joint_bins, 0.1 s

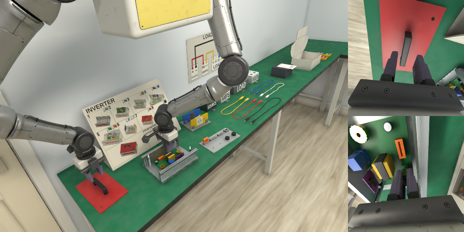R joints -31 -2 -32 87 -20 -62 130, 83 -34 54, 0 0 -100, 100 -6 0, 8. L joints 24 50 -103 99 19 -47 -91, 164 285 80, -1 0 -100, 7 -100 0, 34. Torso joints 682. Base. Camera -550 444 694, 66 -55 -52, -68 -72 -10

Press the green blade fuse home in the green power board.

128 128 128 127 128 129 128 0 128 128 128 128 128 128 128 91 128 128 128 128
